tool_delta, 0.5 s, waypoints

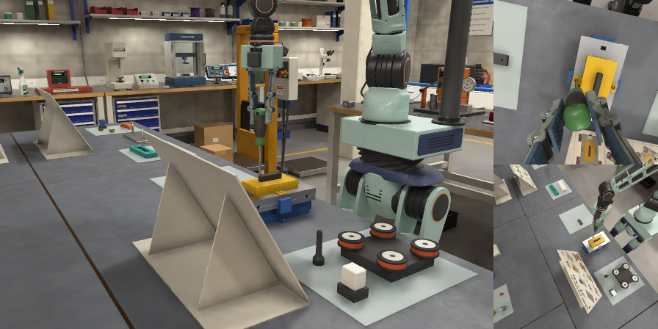R 39 177 1188, 0 100 0, 86 0 -51, 31. Base. Camera 442, 0 26 97, 100 0 0

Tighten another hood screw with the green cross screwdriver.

R500498493500500471469 B500500500
